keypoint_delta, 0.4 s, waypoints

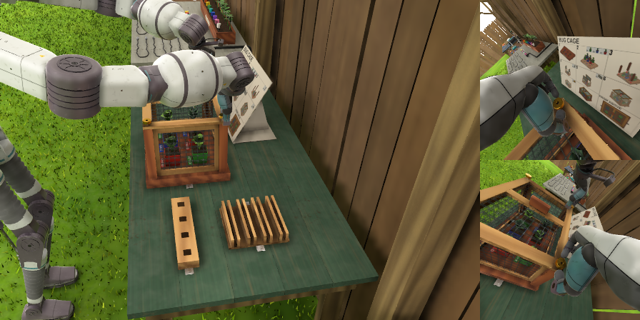R -27 691 1214, 0 100 1, -11 -1 99, 21, tips 24 29 133, 25 86 135, 9 54 93. L -108 694 1559, 0 100 0, -15 0 -99, 21, tips 24 -30 133, 25 -87 135, 9 -54 93. Base. Camera 939, 2 58 82, 100 -3 0

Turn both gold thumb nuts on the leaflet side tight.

R500504500501500495500500504t500499500i500501500m500500500 L500503500499501495500501504t500501500i500500500m500500500 B500500500
